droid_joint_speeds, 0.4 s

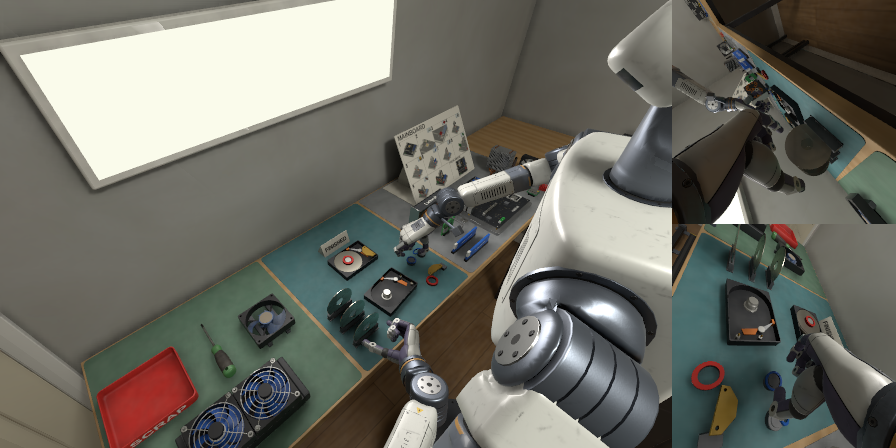R joints 1 64 -38 109 62 -32 -17, 399 -280 38, 1 1 -100, 70 71 1, 26, tips 16 18 107, 16 76 107, 6 44 75, -10 40 66, -22 39 60. L joints 23 49 -97 122 -59 -40 1, 336 54 92, 95 -12 -27, 19 95 24, 56, tips 15 2 125, 15 -95 126, 6 -44 74, -10 -40 66, -21 -39 60. Torso joints 840. Base. Camera 160 446 837, 45 -60 -66, -82 -57 -4

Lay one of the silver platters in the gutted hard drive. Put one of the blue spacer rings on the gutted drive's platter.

[0.00, 0.00, 0.00, 0.01, -0.01, 0.00, 0.01, 0.72, 0.000, 0.000, 0.000, 0.000, 0.000, 0.000, 0.000, 0.000, 0.000, 0.000, 0.000, 0.000, 0.000, 0.000, 0.000, 0.00, -0.12, 0.04, -0.30, -0.15, 0.17, 0.11, 0.42, 0.000, 0.000, 0.000, 0.000, 0.000, 0.000, 0.000, 0.000, 0.000, 0.000, 0.000, 0.000, 0.000, 0.000, 0.000, 0.000, 0.000, 0.000, 0.000]
